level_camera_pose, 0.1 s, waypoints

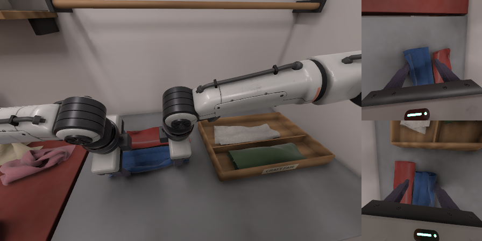R -18 370 332, -6 90 43, 15 44 -89, 87. L -174 368 294, -7 90 43, -13 -44 89, 88. Base. Camera 411, 0 60 80, 100 0 0
R495592333494590543515544411087 L457592323493590543487456589088 B500500500

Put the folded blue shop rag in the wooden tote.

R496592332493588547514548413087 L456592322492587548487451586085 B501500499
